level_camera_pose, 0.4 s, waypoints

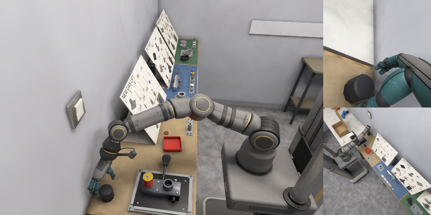R -204 738 495, 1 100 0, -61 0 -79, 72, tips 12 -3 105, 20 82 106, 5 81 105. Base. Camera 807, 1 61 80, 100 -1 0
R449685374501600500439500421072t500500500i500500500m500500500 B500500500

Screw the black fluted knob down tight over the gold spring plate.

R450694373500600500439500421072t500501500m500499500
